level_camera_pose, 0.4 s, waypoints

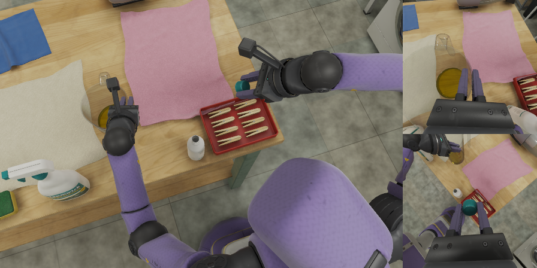R 91 639 326, -59 77 24, 27 -9 96, 26. L -189 820 376, -7 59 80, 100 6 4, 8. Camera 994, 0 94 33, 100 0 0
R523660332441577524527491596026 L453705344493559580600506504008

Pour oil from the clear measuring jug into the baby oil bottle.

R523660332441577524528492596000 L476703345503552586599509492000
